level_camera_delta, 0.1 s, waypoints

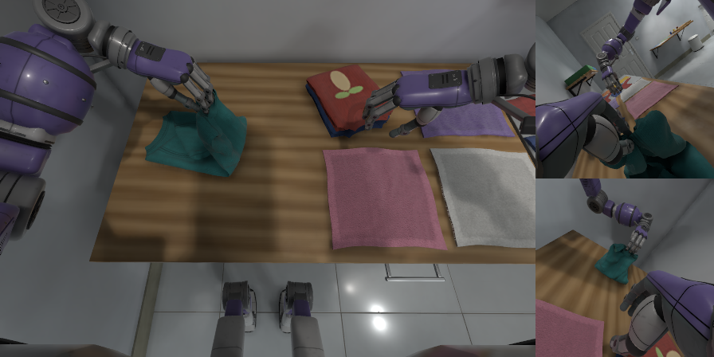R 232 359 273, -20 98 6, -94 -20 27, 40, tips 15 19 124, 21 74 125, 4 74 125, -13 75 122. L -143 354 324, 36 93 -5, -92 36 13, 1, tips 18 -43 122, 22 -60 126, 4 -58 126, -13 -52 121. Base. Head 0 66. Camera 1262, 0 91 41, 100 0 0

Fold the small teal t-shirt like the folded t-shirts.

R500500500500499500501t500501500i500500500m500500500r500499500 L454525508499500493499t501477489i498520492m500509495r500500500 B500500500 E500497
